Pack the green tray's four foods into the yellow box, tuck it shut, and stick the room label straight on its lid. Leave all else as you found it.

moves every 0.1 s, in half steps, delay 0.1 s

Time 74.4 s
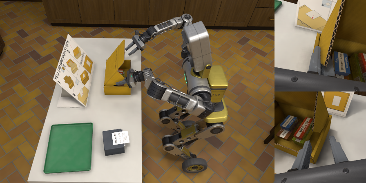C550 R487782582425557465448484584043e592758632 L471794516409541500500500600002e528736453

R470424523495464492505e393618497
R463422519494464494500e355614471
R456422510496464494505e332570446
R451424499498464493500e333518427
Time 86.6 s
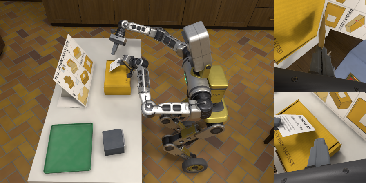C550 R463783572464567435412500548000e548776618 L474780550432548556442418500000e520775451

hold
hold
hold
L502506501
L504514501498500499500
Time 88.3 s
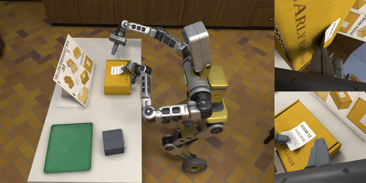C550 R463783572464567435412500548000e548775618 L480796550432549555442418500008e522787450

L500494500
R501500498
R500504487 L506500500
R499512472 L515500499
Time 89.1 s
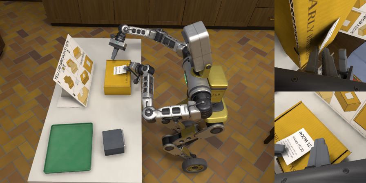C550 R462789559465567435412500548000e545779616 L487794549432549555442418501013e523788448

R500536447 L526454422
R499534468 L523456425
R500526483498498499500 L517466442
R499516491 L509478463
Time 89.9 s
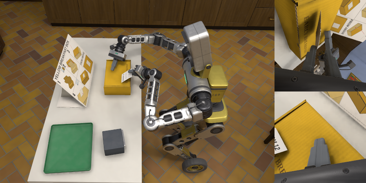C550 R462797548465567435412500547000e544782614 L493783530432549555442418501019e523786434

hold
R500500500
L500500500500500500494
R499492504 L500496500
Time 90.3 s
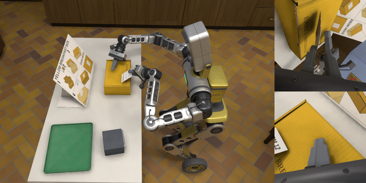C550 R462797548465567435412500547000e544782614 L493783530432549555442418501019e523786434

R500484511 L499490504500500500481
R497474526 L488484515
R493470542 L475484529
R489472554 L460492545
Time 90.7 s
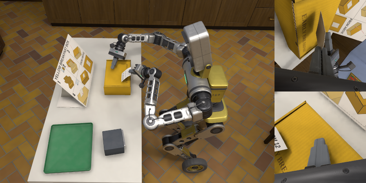C550 R462793552465567435412500547000e544780614 L491781532432549555442418501000e522784438

R487478559 L449500558501498503500
R489484547 L445504563
R494490530 L448506562
R497496514 L459516549
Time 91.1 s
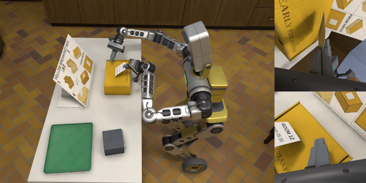C550 R460789562465567434412500547000e544778615 L482781543431548554443418500000e521783446

L473530533
L492536516e502512505
R501500498 L507534505
R503502491 L515532501
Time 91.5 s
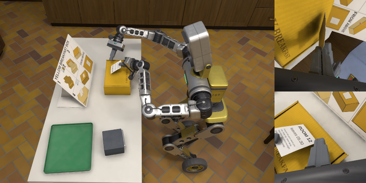C550 R459789564465567435412500547000e544778615 L477787550431548554443418500000e522785452

R505504481 L515532499
R508510465 L511530498
R511512453 L509528499
R512518449 L506524500
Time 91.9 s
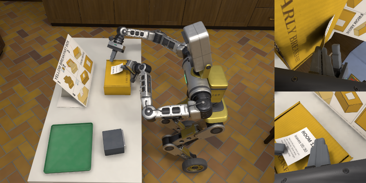C550 R460790560465567435412500547000e544779615 L479793550431547555443418500000e523788452

R512522453 L504514501
R508524465 L502506501
R502524477
R500520487
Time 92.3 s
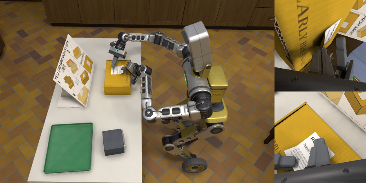C550 R463794550465567435412500547000e544781614 L480796550431548554443418500000e523790451

R501512492
hold
hold
hold
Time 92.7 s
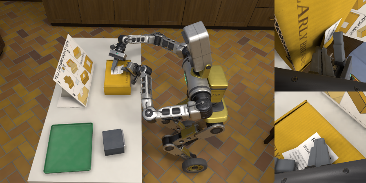C550 R463797548465567435412500547000e544782614 L480796550431548554443418500000e523790451

R500504500
R500510500
R500510500
hold
hold
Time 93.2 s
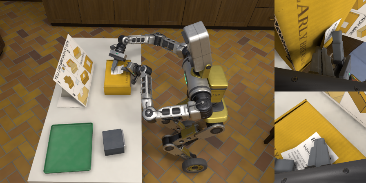C550 R463798548465567434412500547000e544783614 L480796550431548554443418500000e523790451

R504506501
R508506501
R515506501
R519506500
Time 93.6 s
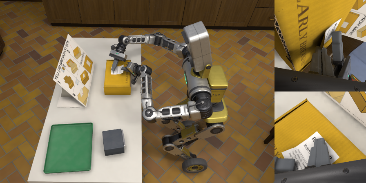C550 R464798548465567434412500547000e545783614 L480796550431548554443418500000e523790451

R519506500
R516506502
R512506502
R508506501
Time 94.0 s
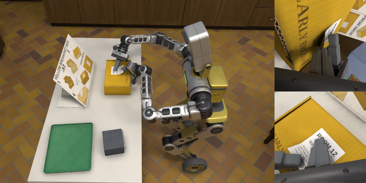C550 R467798548464566434412500547000e548783617 L480796550431548554443418500000e523790451

hold
hold
hold
L501494498500502500510
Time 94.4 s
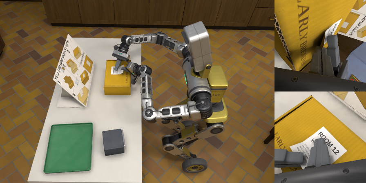C550 R468798548465566434412500547000e548783617 L480796550431548554443418500000e523790451

L501492498501502498509
hold
L502498501
L504498499
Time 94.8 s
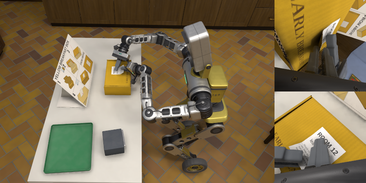C550 R468798548465566434412500547000e548783617 L480795550432548555442418500008e523790451

L509500499
R500508500 L518502498
L527500497
L534494487
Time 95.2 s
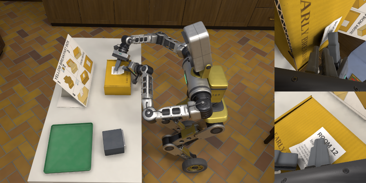C550 R468798548465566434412500547000e548783617 L483795550432548555442418500008e523790451

L536486470498500499506e498494476
L535472449e496486458
L531464432500500500504e498486442
R500506500 L526462427e501488439
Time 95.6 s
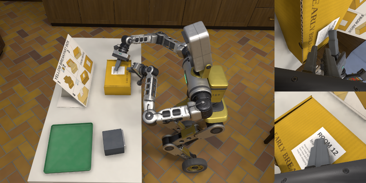C550 R468798548465566434412500547000e548783617 L492790540432548555442418500019e523789443

L523464432
L518474449
L512484468e505504481
R499506502 L504492484e504510495
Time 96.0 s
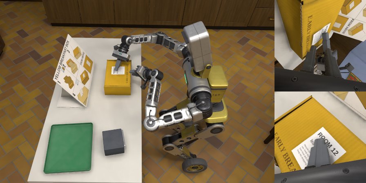C550 R468798548465566434412500547000e548783617 L496784529432548555442418500019e524788434

Le502504501
hold
hold
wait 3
L497500501
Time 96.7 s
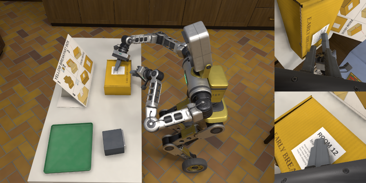C550 R468798548465567434412500547000e548783617 L496783528432548555442418500019e524789434

hold
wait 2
R502506501
R506506500
R515506501
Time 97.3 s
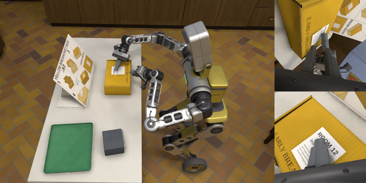C550 R469798548465567434412500547000e549783617 L496783528432548555442418500019e524789434

R525506501
R532506501
R534506500
R534504500
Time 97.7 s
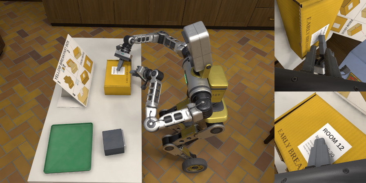C550 R473798548465567434412500547000e552782620 L496783528432548555442418500019e524789434

R533504501
R529506502
R522506499
R513506500
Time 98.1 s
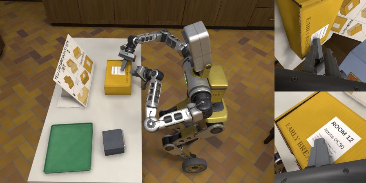C550 R480798548464567434412500547000e558781623 L496783528432548555442418500019e524789434

hold
hold
hold
R500494500501500498510 L500492489500500500512
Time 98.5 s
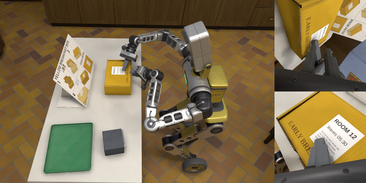C550 R481798548465567434412500547000e558781624 L496783528432548555442418500019e524789434

R500482500501500498512 L500480477500500500540
R502456505 L500462458
R508440518499500502514 L500450447500500500513
R519442541 L500454453
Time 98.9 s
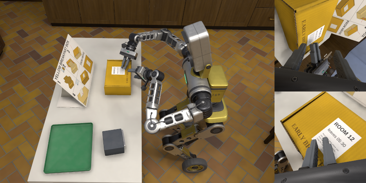C550 R482790550465567434412500547026e558779624 L496776520432548555442418500070e525786428

R530452564500500500514 L499470468
R536458577 L499486485
R537460579500500500514 L500496494
R537462579
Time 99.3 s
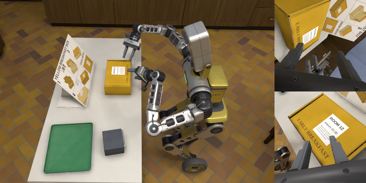C550 R489781565464567435412500548054e568774629 L496772516432548555442418500070e525784425

R537462579500500500512
R536464577
R532468571501498498504
R524476551
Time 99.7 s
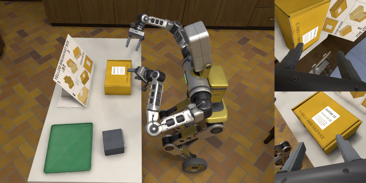C550 R496774579464567434412500548070e577770631 L496772516432548555442418500070e525784425

R516484531500500500500
R507494515
hold
hold
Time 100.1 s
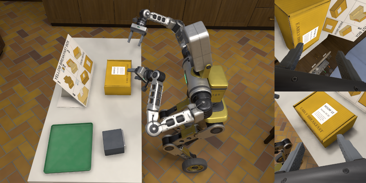C550 R499771586465567434412500547070e581768632 L496772516432548555442418500070e525784425

hold
hold
hold
hold
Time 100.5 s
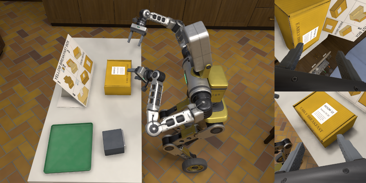C550 R499771586465567434412500547070e581768632 L496772516432548555442418500070e525784425

hold
hold
hold
hold
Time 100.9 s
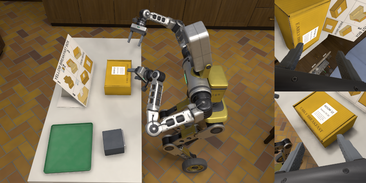C550 R499771586465567434412500547070e581768632 L496772516432548555442418500070e525784425

done
